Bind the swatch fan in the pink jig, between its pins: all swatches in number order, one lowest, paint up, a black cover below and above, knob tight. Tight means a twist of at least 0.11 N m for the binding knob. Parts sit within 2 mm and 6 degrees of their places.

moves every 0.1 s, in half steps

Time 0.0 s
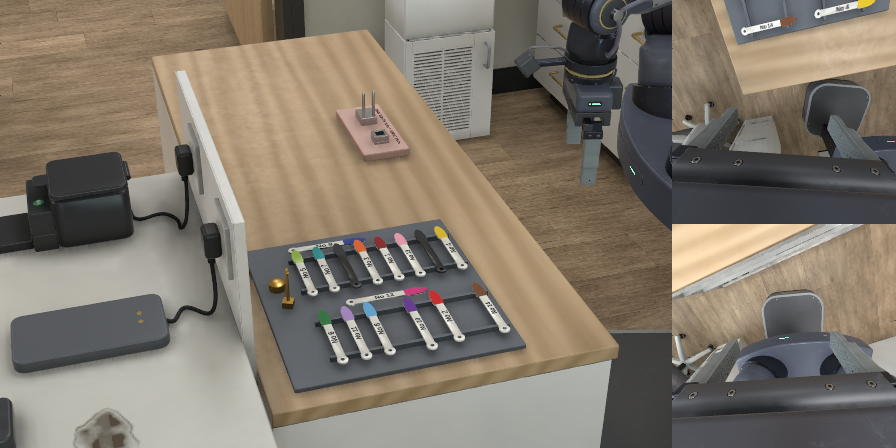C532 R599685700500600500501500600110e638619768 L584693598500600500501500600110e654622631

R504498502 L504498502
B500501497
B501505488
B502511475
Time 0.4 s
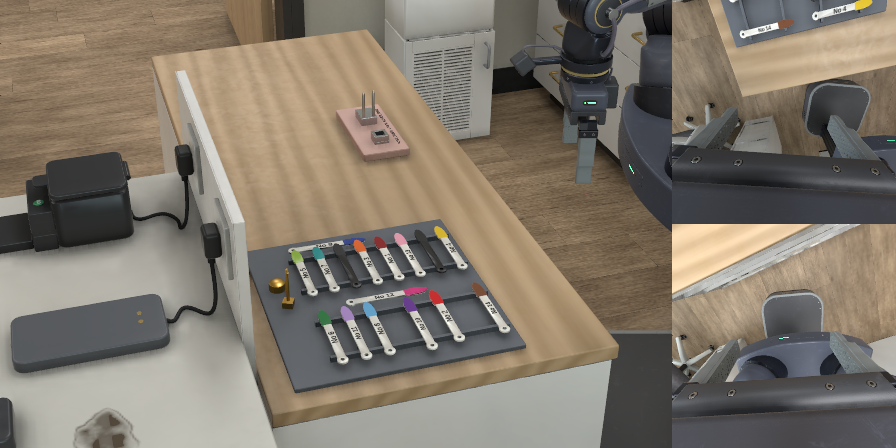C532 R599685701500600500503500600110e638619768 L582693599500600500503500600110e653622630

R500500500 B503516462
B504521450
B505525441
B506528432
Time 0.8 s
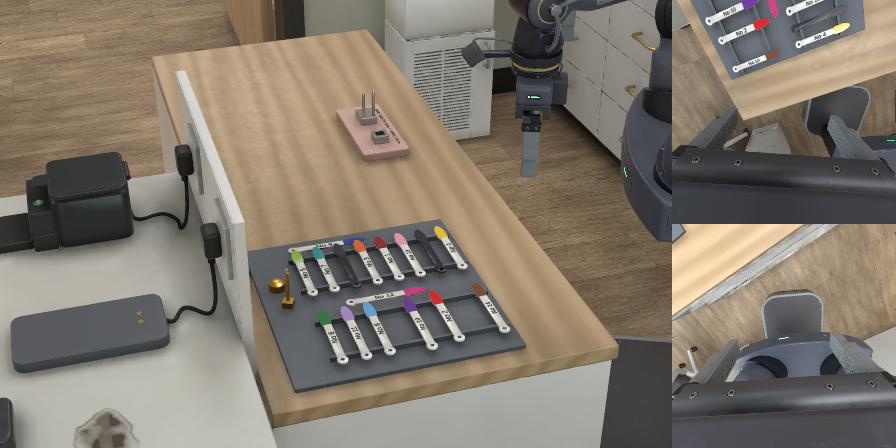C532 R596685703500600500515500599110e644619765 L567693604500600500516500599110e641622626

B507531425
B508533421
B508534419
B508534417
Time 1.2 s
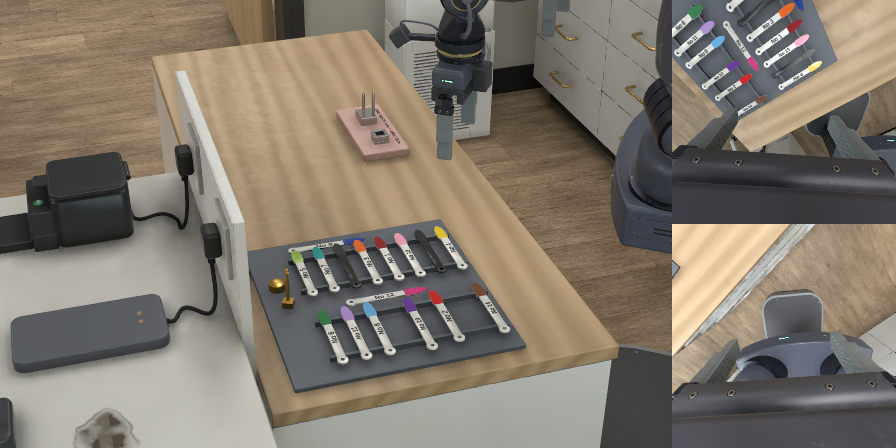C532 R592685708500600500539500592110e652619757 L539693620500600500540500592110e619622623

B507533419
B507531425
B506528432
B506525439
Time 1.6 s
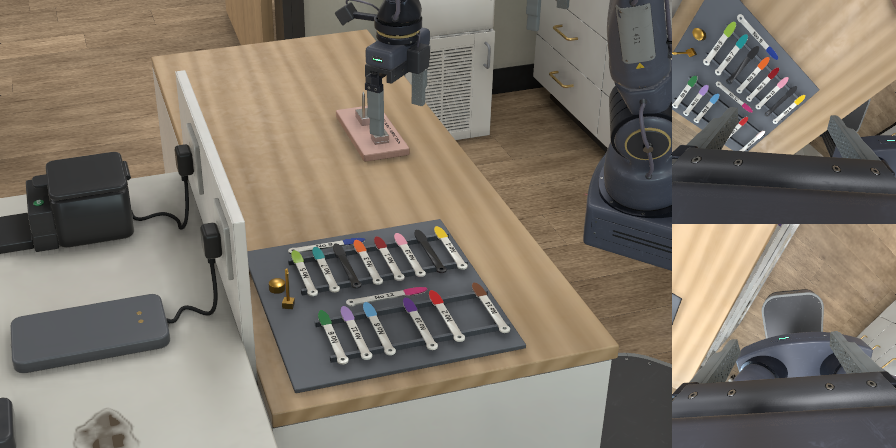C532 R590685713500600500558500582110e659619748 L519693638500600500558500582110e598622624

B504521449
B503516462
B502511474
B501506486
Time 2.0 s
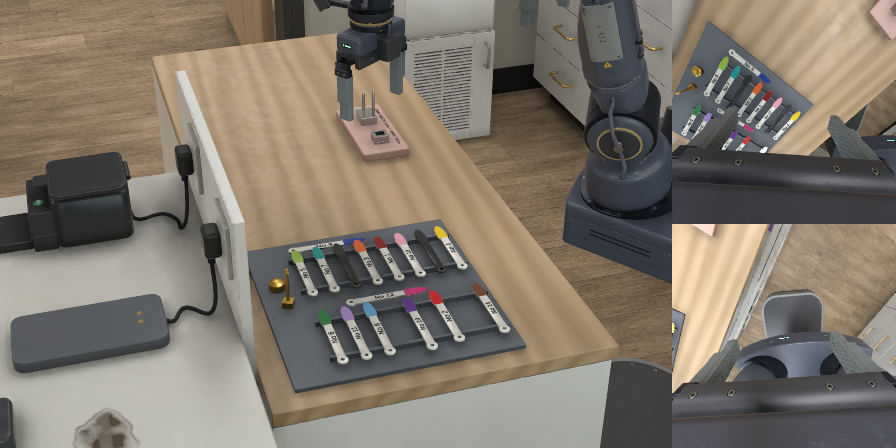C532 R589685716500600500565500576110e662619743 L512693647500600500565500576110e587622627

L502498501
hold
hold
hold
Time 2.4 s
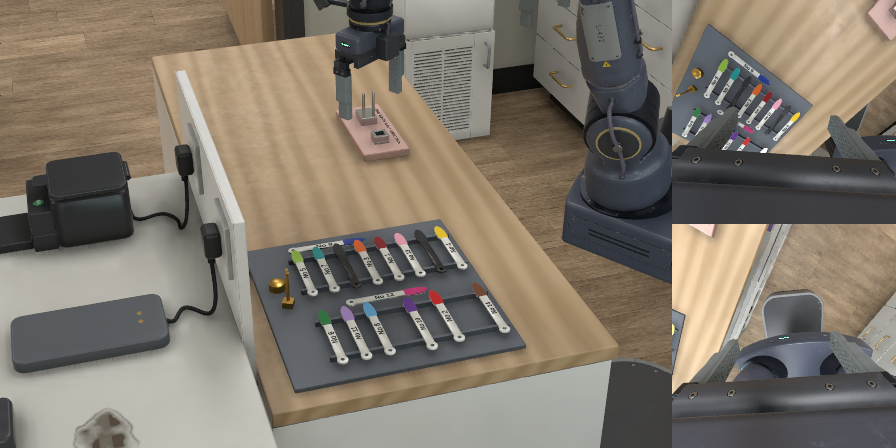C532 R589685716500600500566500575110e663619743 L511693648500600500566500575110e586622627

R520500513500504500500 L491506482500496500460
R540498527500508500500 L481514463500490500460
R560498540500510500500 L470522440500484500460
R570498547500512500500 L461530426500480500460
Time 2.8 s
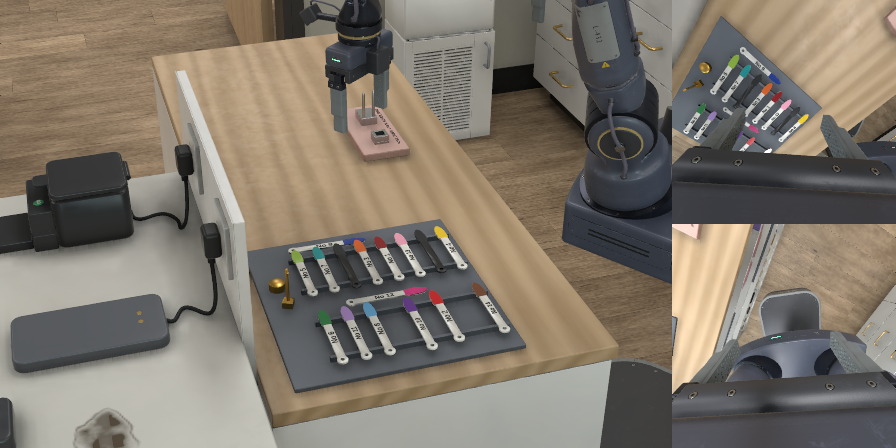C532 R597685722500600500570500572110e670619744 L506697639500600500560500580084e583623628

R576500553500514500500 L452534415499478502460
R575498552500514500500 L452536415499478502460
R576498553500516500500 L449536411499476502461
R576498553500516500500 L450538409500476500500
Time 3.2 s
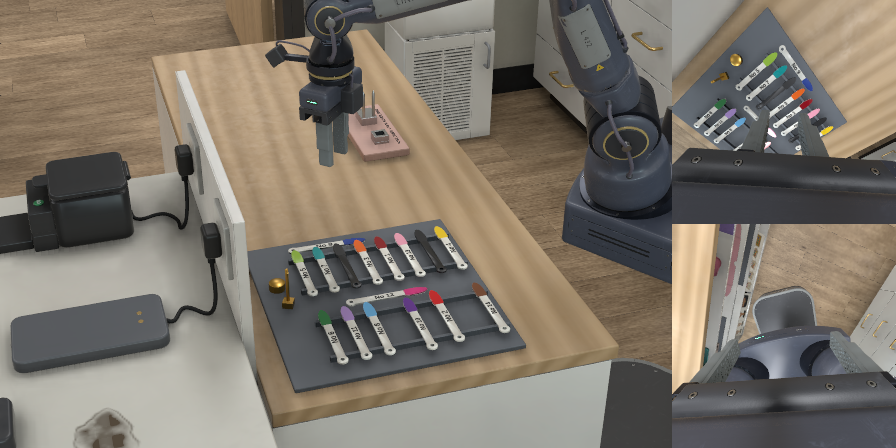C532 R612685732500600500577500564110e688620745 L495704622500600500546500589027e573627628

R575500552500514500500 L453536413500478500500
R576500553501514498500 L453536413499478502500
R577500551501514498500 L451536412499478502500
R572498548501514498500 L454538415499476502500
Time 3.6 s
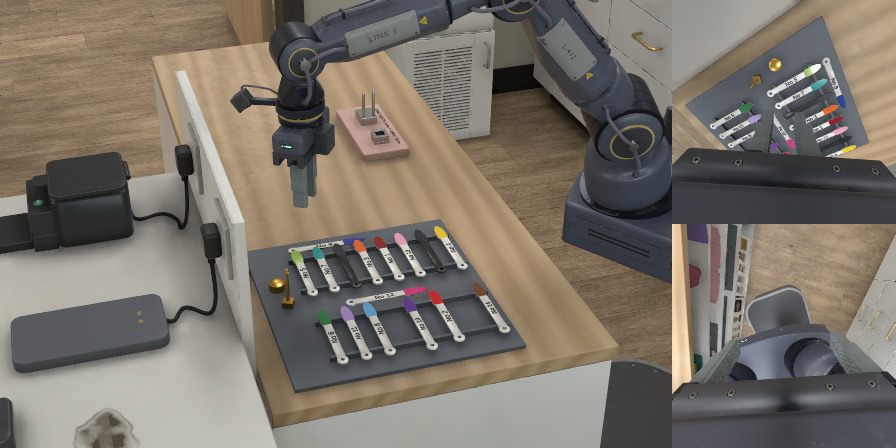C532 R627685743500600500583500556110e704623743 L485712604501600500531500595024e560636626

R559498542500512500500 L459552427499476502500
R544500529500508500500 L469562446499480502500
R525500517 L483560467499484502500
L494546486499488502500
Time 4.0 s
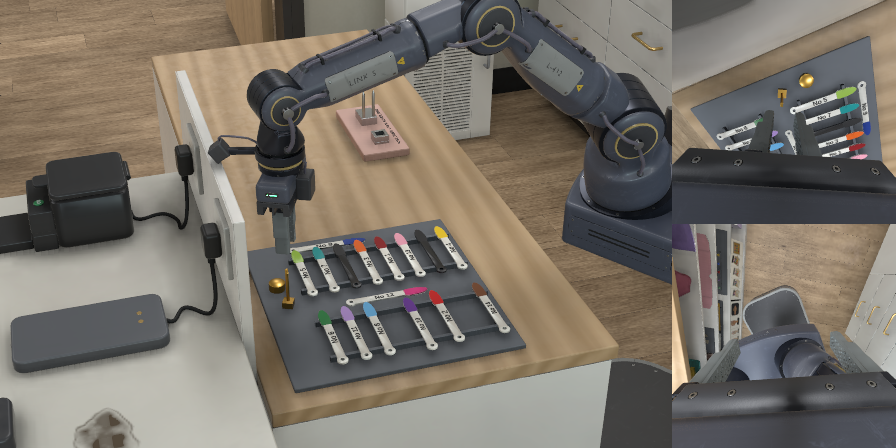C532 R635685748500600499586501551110e713626740 L479723594500600500519500598024e550647622

L501524498
L502508501
hold
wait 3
R506498501 L504494502
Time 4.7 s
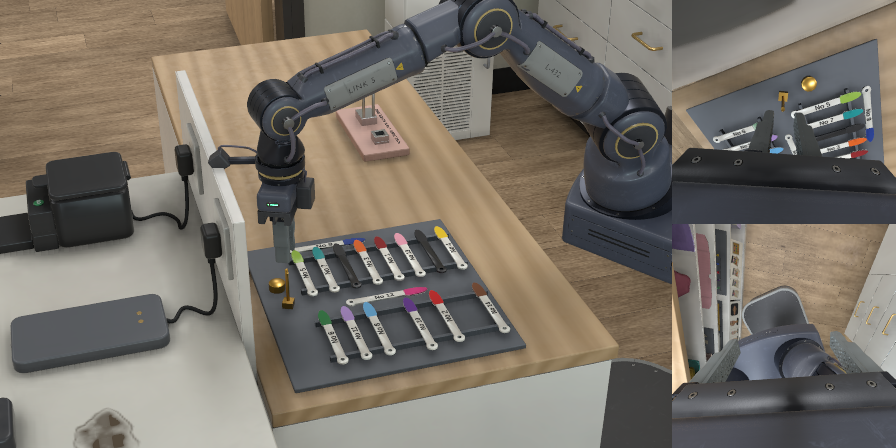C532 R635685748500600500586500552110e713626740 L479727594500600500516500599024e549648622

hold
hold
hold
L503514499
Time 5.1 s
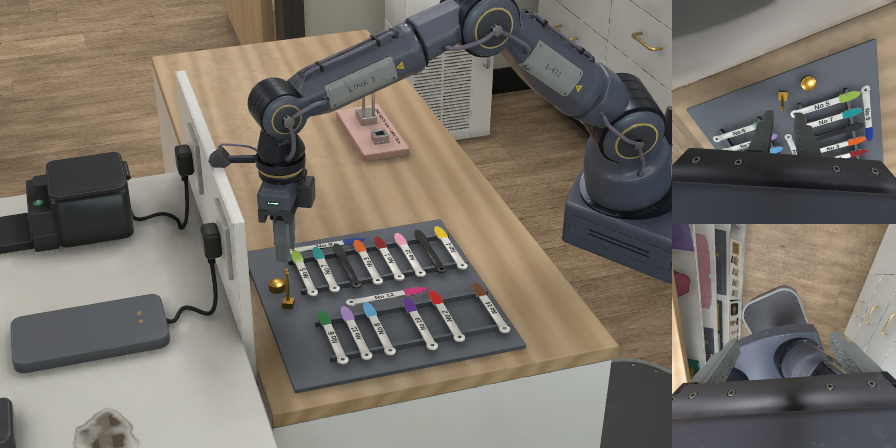C532 R635685748500600500586500552110e713626740 L479726594500600500516500599024e549647622

L502532496
L502546496
L503548499
L502544501
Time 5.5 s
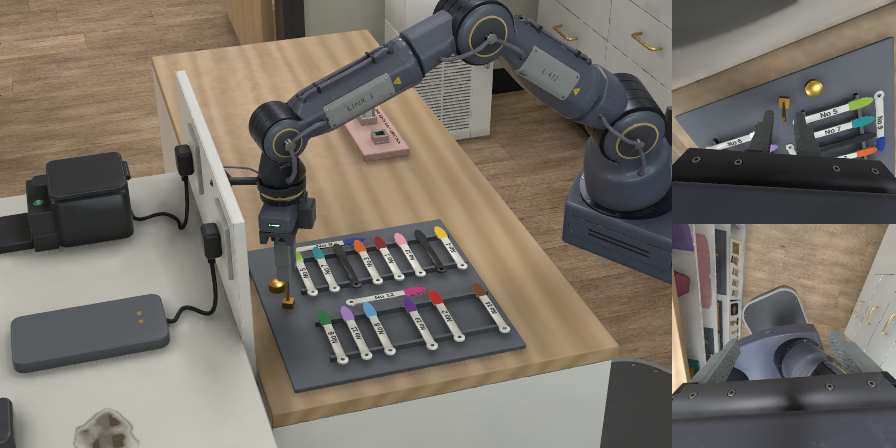C532 R635685748500600500586500552110e713626740 L479736593500600500516500599024e547650621

L502534501
L502520501
hold
L503498499
L503496499500500500476
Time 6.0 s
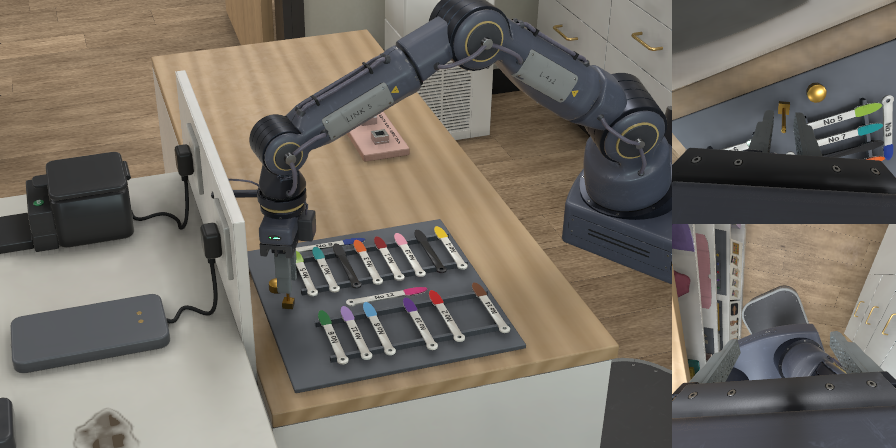C532 R635685748500600500586500552110e713626740 L479740593500600500516500599024e546652621

hold
hold
hold
hold
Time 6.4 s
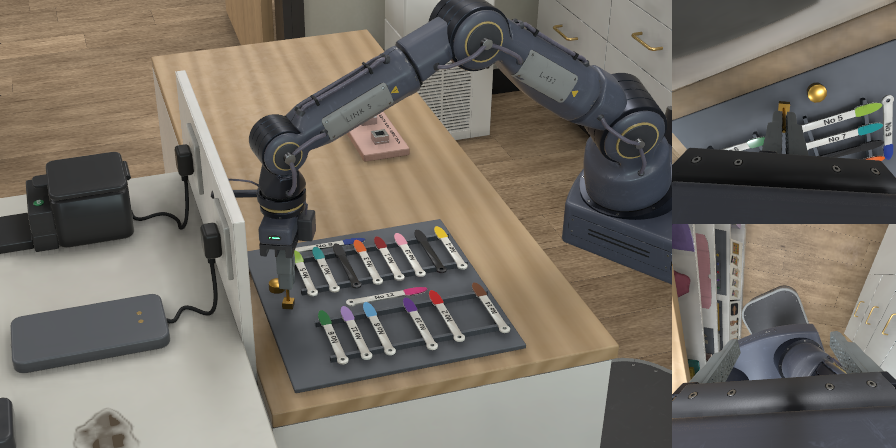C532 R635685748500600500586500552110e713626740 L479740593500600500516500599004e546652621

hold
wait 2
L504474502
L506450510
L514438539500498500500
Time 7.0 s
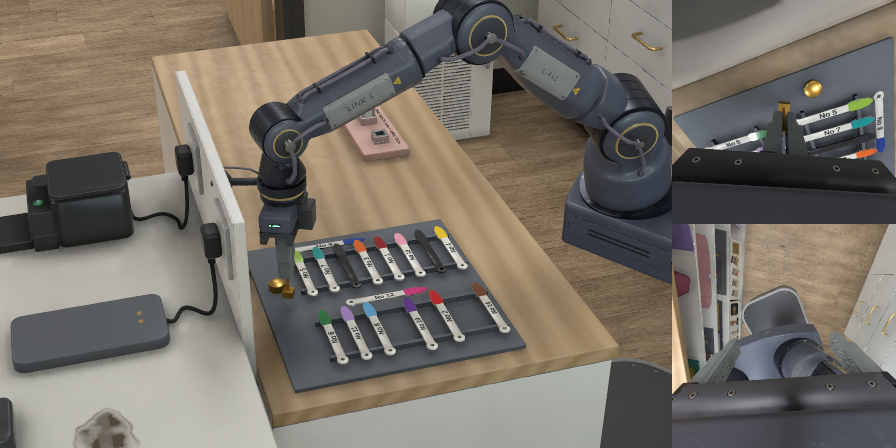C532 R635684748500600500586500552110e713626740 L479734594500600500516500599004e547650622

L523448573501494498500
L529460600500490500500
L532474609500490500500
L536482613500488500500
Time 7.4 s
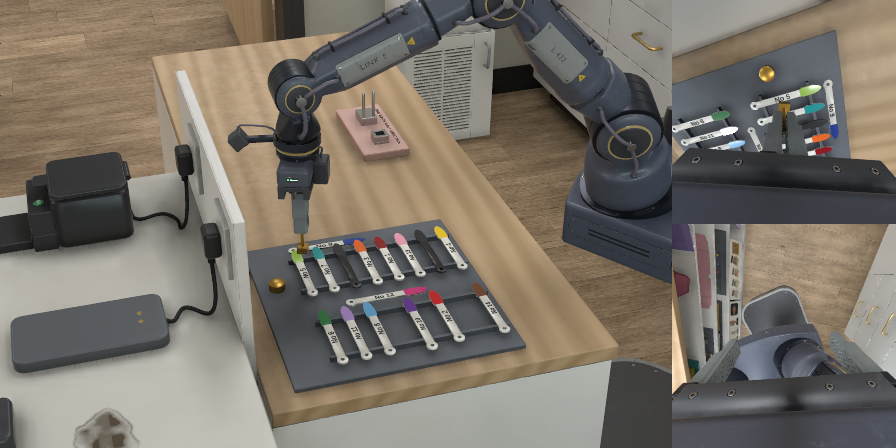C532 R635685748500600500586500552110e713626740 L485727614500600500510500600004e555639629

L536482613501488498500
L535482612502488501500
L534482614502490501500
L533484611500490500500
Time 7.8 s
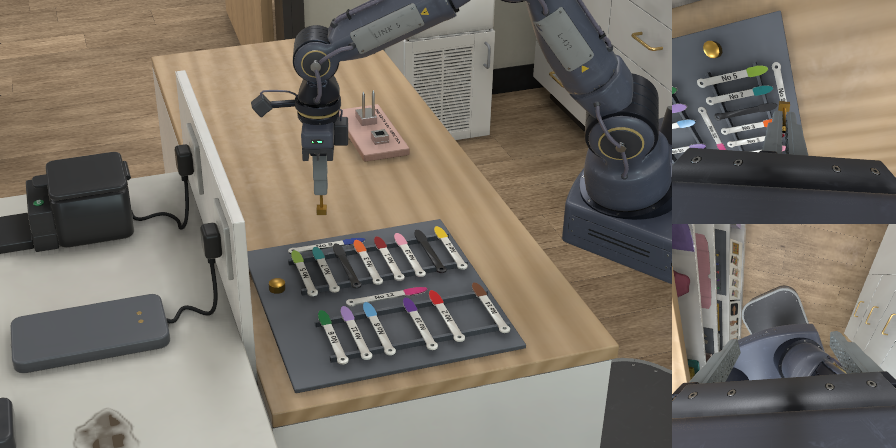C532 R635685748500600500586500552110e713626740 L491724635500600500503500600004e562632635

L533484611501490498500
L535482612501488498500
L535482610500488500500
L535484612500488500500
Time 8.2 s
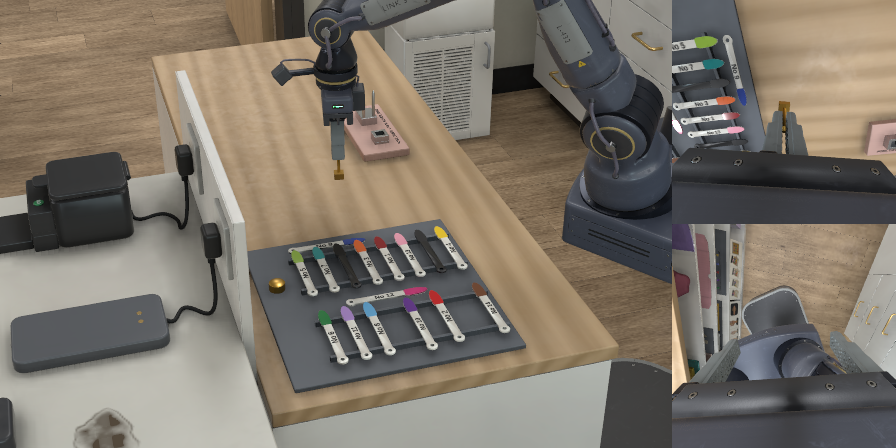C532 R635685748500600500586500552110e713626740 L499721660500600500494500600004e566629640

L533484611500488500500
L534486614500488500500
L534488614502490501500
L535492615503490499500
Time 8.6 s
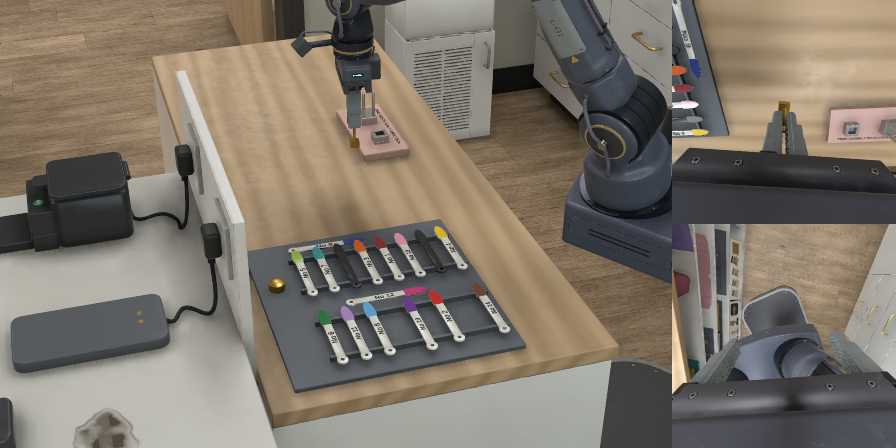C532 R635685748500600500586500552110e713626740 L505718684500600500486500599004e567628646

L533492611500488500500
L535494612500488500500
L535496612500488500500
L535500612502490501500
